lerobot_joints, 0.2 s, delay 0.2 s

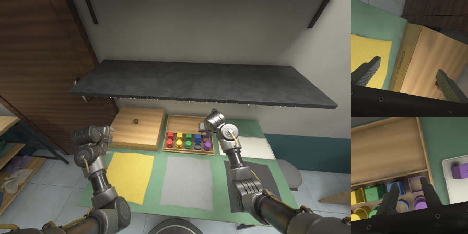R joints 26 1 -9 89 -29 -91 42, 625 -186 877, 41 -3 -91, -8 -100 0, 43. L joints 16 -8 28 112 -11 -97 -108, 540 355 902, 48 0 -88, 88 0 48, 110. Torso joints 818. Base. Head 0 46. Camera 131 0 1515, 70 0 -72, 0 -100 0
{"right_j1.pos": 25.9, "right_j2.pos": 1.1, "right_j3.pos": -8.9, "right_j4.pos": 88.7, "right_j5.pos": -29.4, "right_j6.pos": -90.9, "right_j7.pos": 42.4, "right_grip.pos": 39, "left_j1.pos": 15.7, "left_j2.pos": -8.4, "left_j3.pos": 27.6, "left_j4.pos": 111.9, "left_j5.pos": -10.9, "left_j6.pos": -96.8, "left_j7.pos": -108.2, "left_grip.pos": 100, "t1.pos": 817.7, "forward.pos": 0.0, "left.pos": 0.0, "turn_left.pos": 0.0, "pan.pos": 0.0, "tilt.pos": 45.9}

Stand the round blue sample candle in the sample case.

{"right_j1.pos": 23.7, "right_j2.pos": 1.5, "right_j3.pos": 10.2, "right_j4.pos": 91.1, "right_j5.pos": -34.8, "right_j6.pos": -91.0, "right_j7.pos": 28.8, "right_grip.pos": 39, "left_j1.pos": 15.7, "left_j2.pos": -8.3, "left_j3.pos": 27.6, "left_j4.pos": 111.9, "left_j5.pos": -10.9, "left_j6.pos": -96.8, "left_j7.pos": -108.1, "left_grip.pos": 100, "t1.pos": 817.7, "forward.pos": 0.1, "left.pos": 0.0, "turn_left.pos": 0.0, "pan.pos": 0.0, "tilt.pos": 45.9}
